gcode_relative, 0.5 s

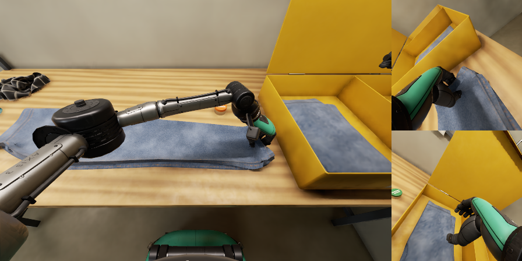R 447 -453 1108, 20 -4 -98, 96 -18 20, 60, tips 15 10 125, 21 84 126, 4 84 126, -12 84 122, -28 87 109. L 426 -206 856, 0 3 -100, 0 100 3, 2, tips 17 -44 121, 22 -61 125, 4 -61 125, -12 -57 122, -27 -58 110. Base. Head 0 42. Camera 146 0 1271, 64 0 -77, 0 -100 0

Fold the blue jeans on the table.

T1 G91 G1 X0.0 Y0.0 Z0.0 A0.0 B0.0 C0.0 S59.8
T2 G91 G1 X1.2 Y13.5 Z41.4 A-7.4 B-0.2 C0.0 S0.0
T2 M100 (middle) 0.2 1.1 -0.7
